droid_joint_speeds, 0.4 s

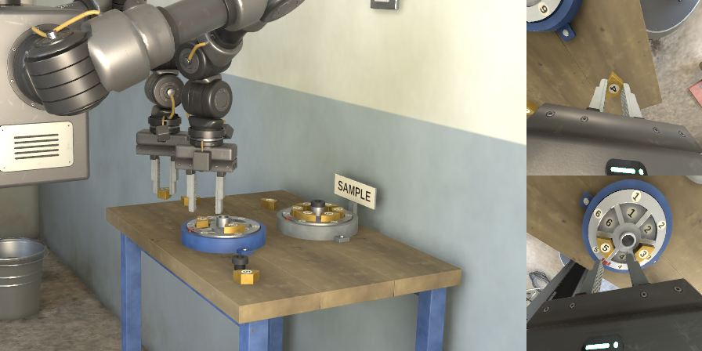R joints 113 1 -121 117 -53 7 -27, 411 -48 75, 0 0 -100, 75 -66 0, 41. L joints 104 21 -114 124 -68 1 59, 421 154 66, 0 0 -100, -75 66 0, 25. Torso joints 676. Base. Camera -367 -1484 500, 52 83 -22, 85 -53 3

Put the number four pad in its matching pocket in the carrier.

[0.08, 0.59, -0.17, 0.54, -0.05, -0.24, 1.21, 0.62, 0.07, -0.50, 0.11, -0.23, 0.04, 0.18, -1.37, 0.82, 0.001, 0.000, 0.000, 0.000]
